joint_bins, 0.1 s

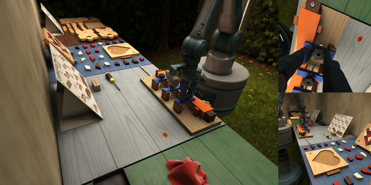R joints 2 18 135 0 27 107, 402 -16 106, 0 0 -100, 94 -33 0, 34. Torso joints 173. Base. Camera 1054 260 597, -62 -53 -58, -66 75 3

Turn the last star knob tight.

129 127 130 127 127 173 0 128 128 128 128
